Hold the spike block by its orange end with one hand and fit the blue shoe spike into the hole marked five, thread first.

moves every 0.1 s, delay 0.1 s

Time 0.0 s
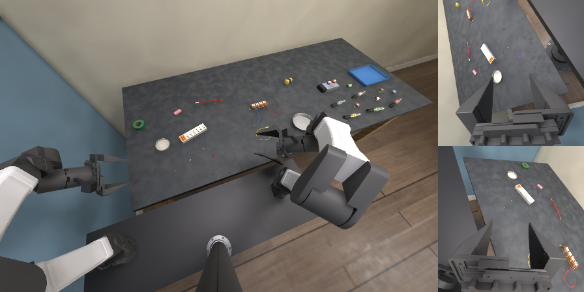C561 R534623322423560522513481597075 L423624296557571542506547412075

hold
R499501500502497498500
R496502500505491495500
R490504501509482489500
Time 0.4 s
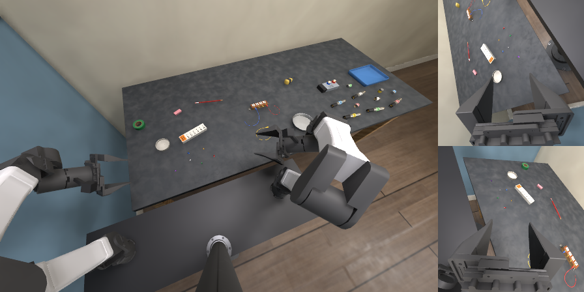C561 R534623322423560521511480597075 L423624296557571542506547412075

R482507503514473484500
R473511505519466480500
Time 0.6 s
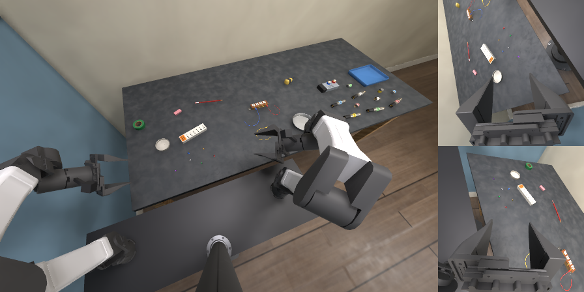C561 R532624322425564516498474597075 L423624296557571542506547412075

R466514506523462479500
R460516507526460479500
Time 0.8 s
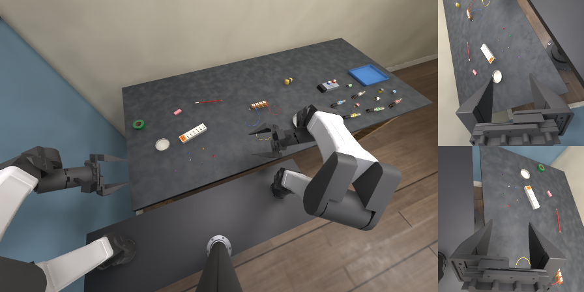C561 R527626323430571509476465590075 L423624296557571542506547412075

R456516508527459480460
R453517509529459482460
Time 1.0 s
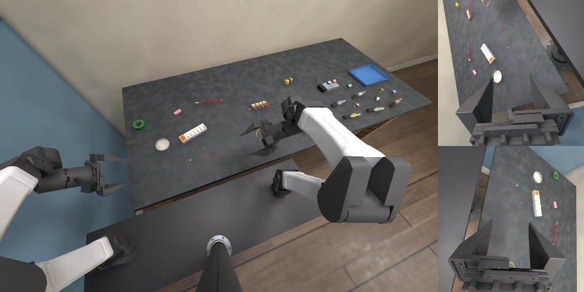C561 R521629324438578505451456575074 L423624296557571542506547412075

R451518509530459483460
R450519509531459485471
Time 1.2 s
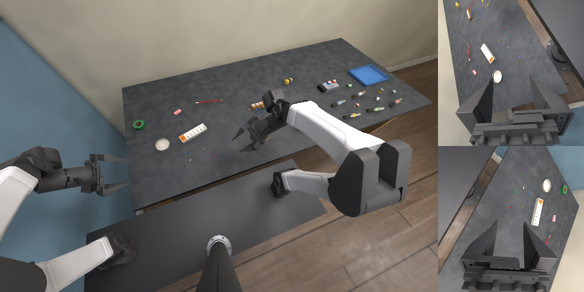C561 R513632326445584504430452553032 L423624296557571542506547412075

R449520510532459486500
R448522510533459488500
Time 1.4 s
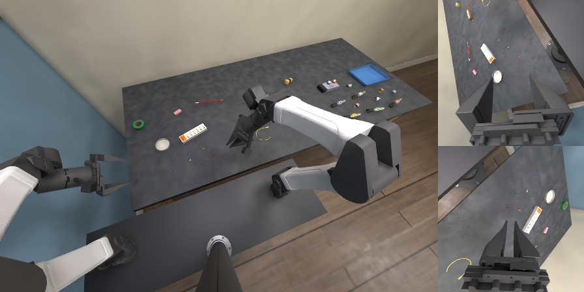C561 R504635327452587508416451525013 L423624296557571542506547412075

R446523511534460490500
R444525512535460493500
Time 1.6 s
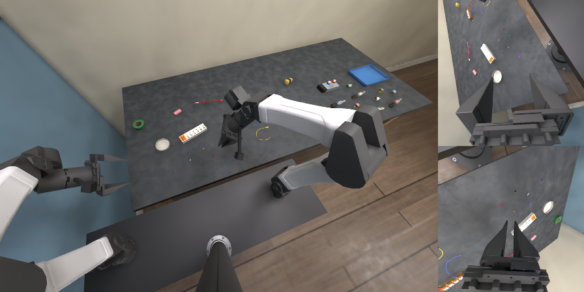C561 R495639329455588514411455495013 L423624296557571542506547412075

R443527513536460495500
R444529512536462497500
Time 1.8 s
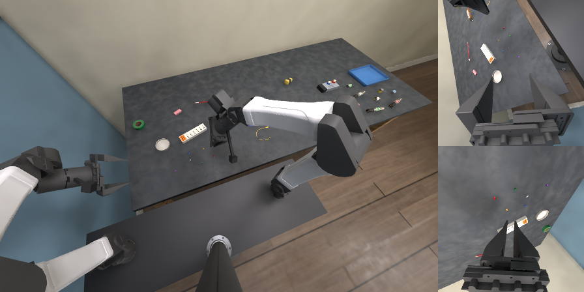C561 R486644331454586522414463465013 L423624296557571542506547412075

R446531510535464500500
R451532509532467502500
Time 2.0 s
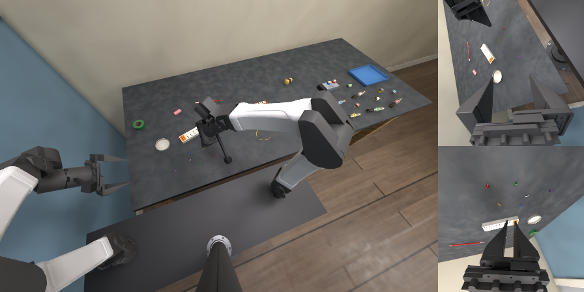C561 R477648333450582529424474440013 L423624296557571542506547412075

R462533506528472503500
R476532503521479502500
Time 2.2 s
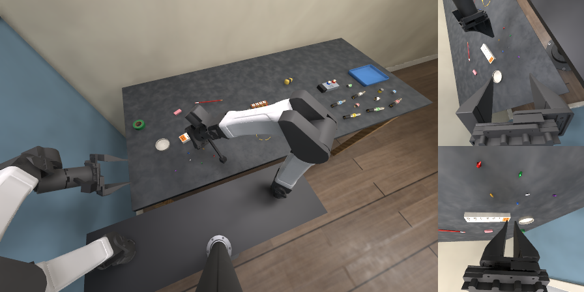C561 R468654335442574533438486423013 L423624296557571542506547412075

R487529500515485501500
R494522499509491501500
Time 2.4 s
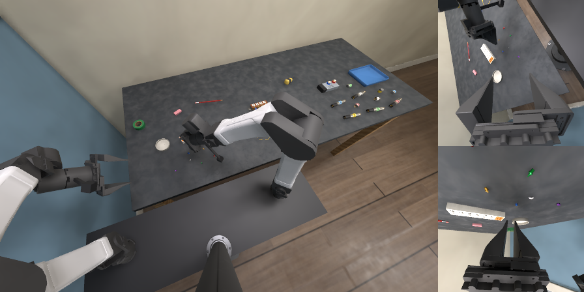C561 R464659335437569535448495415013 L423624296557571542506547412075

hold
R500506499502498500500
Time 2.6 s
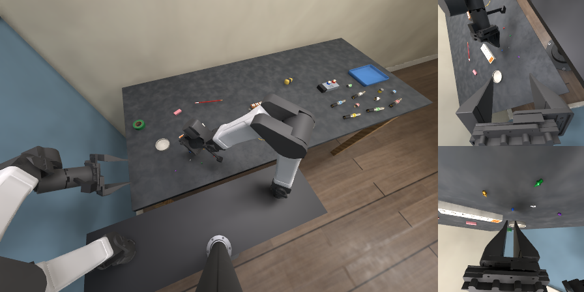C561 R463662335434567535452499412013 L423624296557571542506547412075

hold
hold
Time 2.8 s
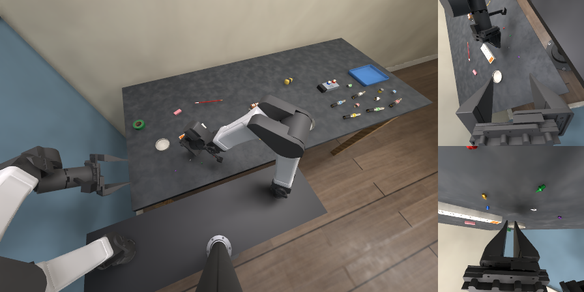C561 R463662335434566535453500412013 L423624296557571542506547412075

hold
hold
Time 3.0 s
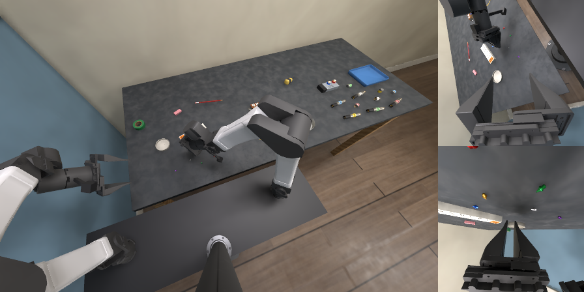C561 R463662336434566535453500412013 L423624296557571542506547412075

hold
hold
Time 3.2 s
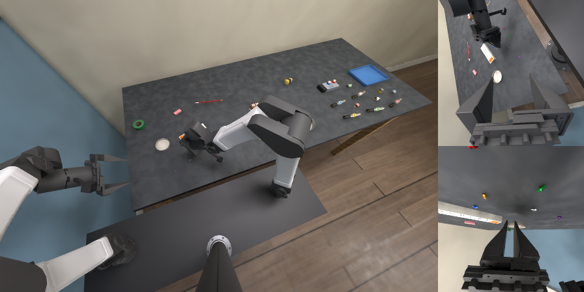C561 R463662336434566535453500412013 L423624296557571542506547412075

R503501504500493497500
R506499510499486495500
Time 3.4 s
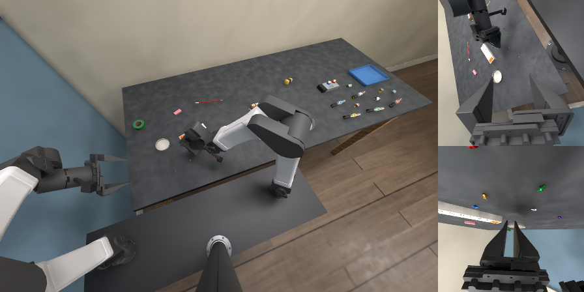C561 R463662336434566535453500412013 L423624296557571542506547412075

R511498520499477493500
R515497531499472494500
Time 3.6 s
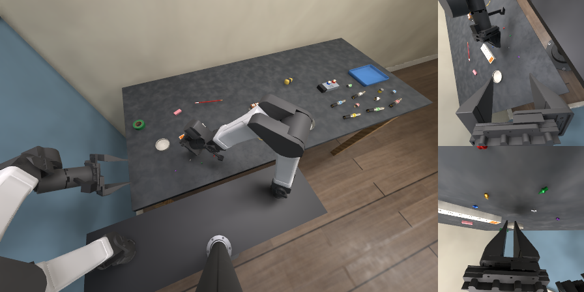C561 R464662337433569528462501408013 L423624296557571542506547412075

R519499538499469498500
R519503538498469502500
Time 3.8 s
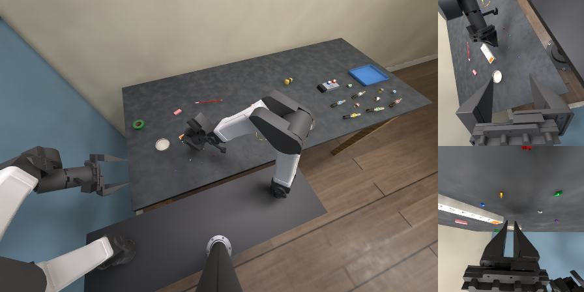C561 R467662343432571517478502402013 L423624296557571542506547412075

R516509529498475505500
R511512519498483505500
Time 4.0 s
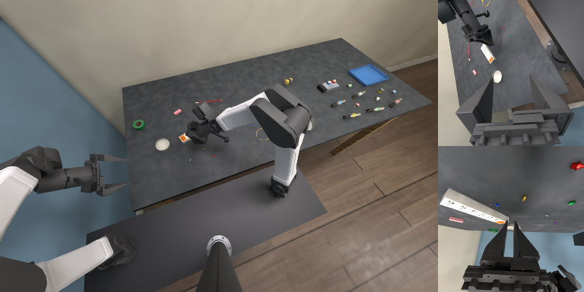C561 R470662349429570503496500400013 L423624296557571542506547412075

R507510510499491503500
hold
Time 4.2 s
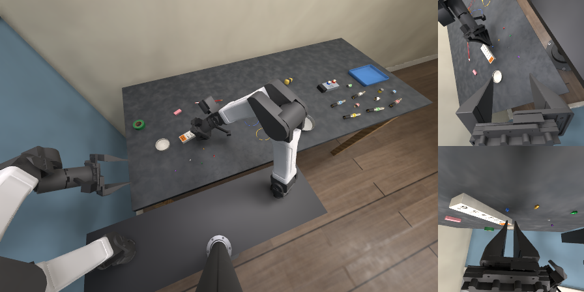C561 R472665352427568496506499400013 L423624296557571542506547412075

hold
hold
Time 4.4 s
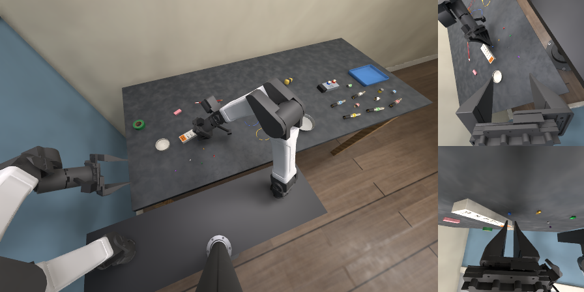C561 R472665353427568494507500400013 L423624296557571542506547412075

hold
R498504502499501501500
R498507503500502500500
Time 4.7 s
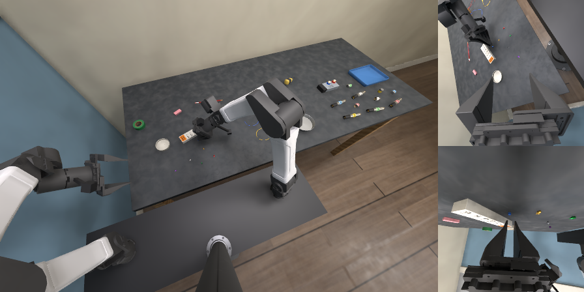C561 R472666353427568495507500400013 L423624296557571542506547412075

R498510503500503500500
R501512503500503499500
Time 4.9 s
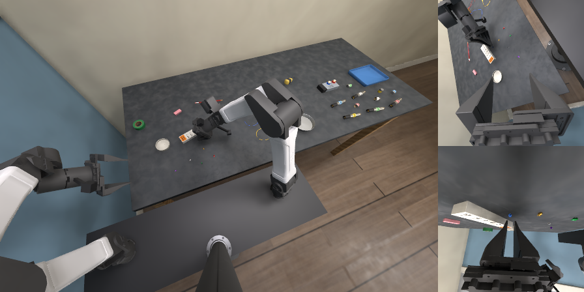C561 R472667353426568496506500400013 L423624296557571542506547412075

R502511501499502499500
hold
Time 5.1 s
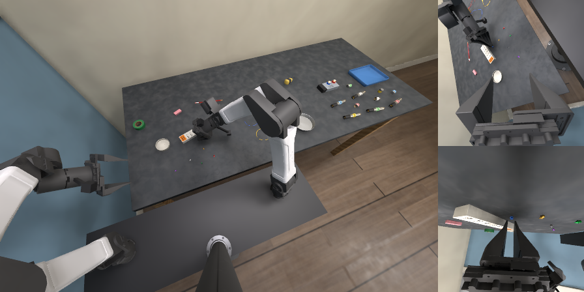C561 R472668354427568497504500400013 L423624296557571542506547412075

hold
hold
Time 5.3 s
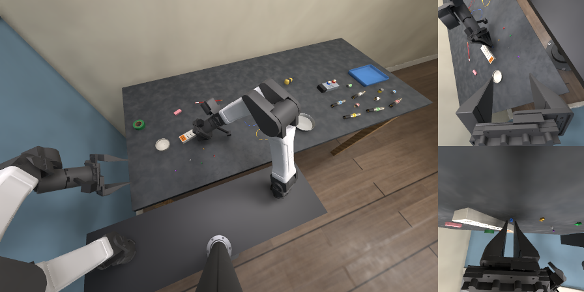C561 R472669354427568496504499400013 L423624296557571542506547412075

hold
R501505499
R500507499499500500500
R501507499
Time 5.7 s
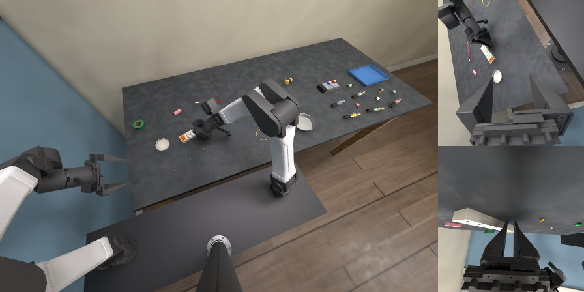C561 R472669354427568497504499400013 L423624296557571542506547412075

R500506497
hold
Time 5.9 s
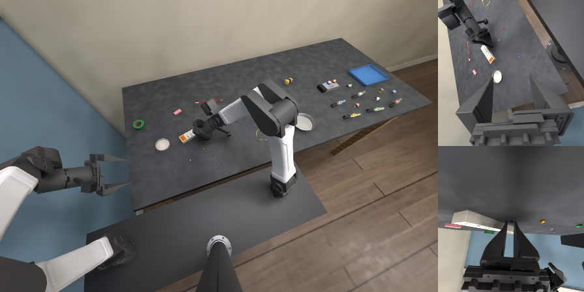C561 R471670354426568496504499400013 L423624296557571542506547412075

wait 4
R501505498499500499497
hold
R502505498498500500497
